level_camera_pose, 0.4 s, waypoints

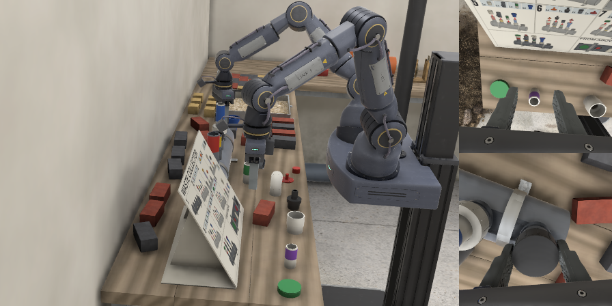R 3 703 2036, 0 100 0, -37 -1 93, 52. L 88 607 1290, 0 100 0, 7 0 100, 43. Base. Camera 859, 2 38 92, 100 -5 0
R501676759500600500463499593052 L522652573500600500507500600043 B500500500

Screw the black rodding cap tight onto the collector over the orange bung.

R501676759499600500547500588042
